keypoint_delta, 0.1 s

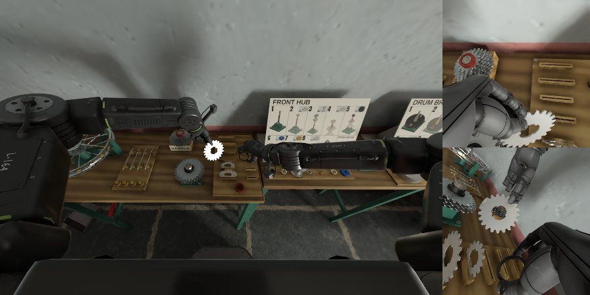R 94 504 346, -25 94 22, -69 -33 64, 24, tips 13 14 104, 13 64 105, 6 37 56, -9 35 50, -18 34 45. L -45 467 390, 52 83 -20, 48 -47 -74, 0, tips 12 -34 104, 20 -44 105, 4 -44 105, -9 -35 47, -18 -35 43. Base. Head 0 52. Camera 1475, 0 79 61, 100 0 0

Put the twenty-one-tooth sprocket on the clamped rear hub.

R497499489452489480483500470t500506500i501494499m500500500r500500500l500500500 L454513480545463514544470508t502486494i498508497m500507497r500500500l500500500 B500500500
